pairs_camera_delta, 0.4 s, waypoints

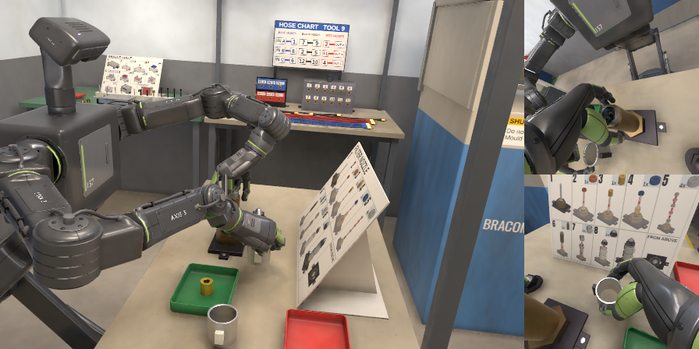R -6 163 1002, 0 56 83, 99 9 -6, 49, tips 15 14 125, 24 78 125, 7 78 125, -10 42 56, -22 41 51. L -82 61 1080, -6 93 35, 91 -9 40, 61, tips 15 -9 124, 24 -85 126, 6 -85 125, -10 -40 66, -22 -40 59. Base. Camera 572, 6 -94 -35

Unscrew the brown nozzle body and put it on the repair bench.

R: position x=-2 y=+22 z=+8 rotation rx=-0.6 ry=+0.3 rz=-0.1 grip=-15 thumb thumb_x=+4 thumb_y=+41 thumb_z=-13 index index_x=-2 index_y=-21 index_z=-5 middle middle_x=-1 middle_y=-24 middle_z=-8 ring ring_x=-1 ring_y=+1 ring_z=+0 little little_x=+0 little_y=+0 little_z=+0 | L: position x=+0 y=+6 z=+2 rotation rx=+0.0 ry=-0.1 rz=-0.2 grip=+1 thumb thumb_x=+0 thumb_y=+0 thumb_z=+0 index index_x=+0 index_y=+0 index_z=+0 middle middle_x=+0 middle_y=+0 middle_z=+0 ring ring_x=+0 ring_y=+0 ring_z=+0 little little_x=+0 little_y=+0 little_z=+0 | base forward=-1 left=+0 turn_left=+0.0
